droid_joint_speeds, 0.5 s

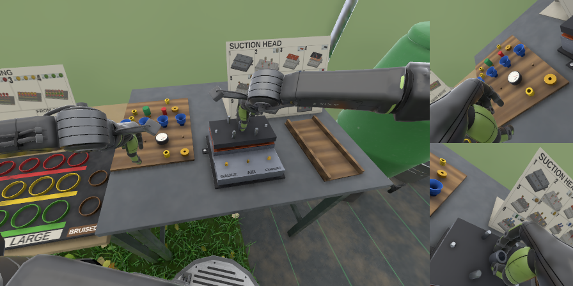R joints 105 19 -107 98 -115 65 -100, 531 3 116, 0 1 -100, 99 15 1, 15, tips 15 31 124, 24 61 125, 7 61 125, -10 43 56, -22 42 51. L joints 99 77 -98 145 54 -87 88, 366 285 108, 0 0 -100, -94 -34 0, 23, tips 15 -20 124, 15 -73 125, 6 -44 74, -10 -40 66, -21 -39 60. Torso joints 362. Base. Head 10 49. Camera 99 16 508, 65 12 -76, 18 -98 0

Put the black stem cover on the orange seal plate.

[-0.04, -0.01, -0.02, -0.01, -0.05, -0.02, 0.03, 0.99, 0.000, 0.000, 0.000, 0.000, 0.000, 0.000, 0.000, 0.000, 0.000, 0.000, 0.000, 0.000, 0.000, 0.000, 0.000, 0.00, 0.00, 0.00, 0.00, 0.00, 0.00, 0.00, 0.76, 0.000, 0.000, 0.000, 0.000, 0.000, 0.000, 0.000, 0.000, 0.000, 0.000, 0.000, 0.000, 0.000, 0.000, 0.000, 0.000, 0.000, 0.000, 0.000, 0.00, 0.00]
